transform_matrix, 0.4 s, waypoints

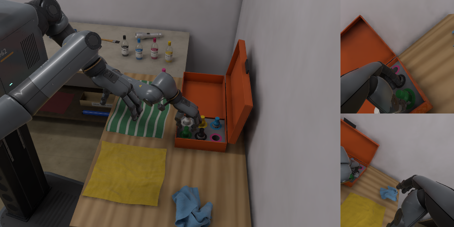R 503 -46 358, 0 0 -100, 100 0 0, 96, tips 17 -13 122, 29 106 124, 6 107 125, -18 107 121. L 662 211 87, -1 1 -100, -98 -20 1, 36, tips 17 -20 124, 26 -73 125, 6 -72 125, -13 -40 66. Base. Camera 861 -730 1027, -21 71 -67, 95 31 4
right matrix: 0.000 1.000 -0.001 0.503 1.000 0.000 0.000 -0.046 0.000 -0.001 -1.000 0.358; gripper: 0.096; thumb: 0.017 -0.013 0.122; index: 0.029 0.106 0.124; middle: 0.006 0.107 0.125; ring: -0.018 0.107 0.121
left matrix: 0.204 -0.979 -0.008 0.662 -0.979 -0.204 0.006 0.211 -0.008 0.006 -1.000 0.087; gripper: 0.036; thumb: 0.017 -0.020 0.124; index: 0.026 -0.073 0.125; middle: 0.006 -0.072 0.125; ring: -0.013 -0.040 0.066
base: 0.000 0.000 0.000

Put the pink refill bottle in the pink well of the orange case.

right matrix: 0.000 1.000 0.000 0.503 1.000 0.000 0.000 -0.046 0.000 0.000 -1.000 0.358
left matrix: 0.204 -0.979 -0.009 0.649 -0.979 -0.204 0.006 0.231 -0.008 0.007 -1.000 0.120; ring: -0.013 -0.041 0.066
